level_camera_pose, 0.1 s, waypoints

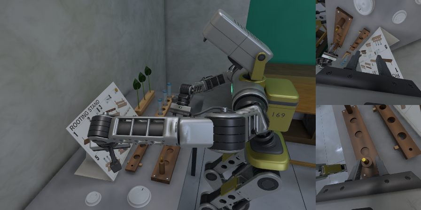R 67 662 857, -30 76 -58, -89 0 46, 39. L -164 479 524, -6 82 57, -99 0 -10, 48. Base. Camera 722, -2 52 86, 100 4 0
R517665464470576442411500546039 L459620381494582557401500490048 B500500500

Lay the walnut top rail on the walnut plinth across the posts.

R518663466471576443411500546040 L459620381494581558400500490048
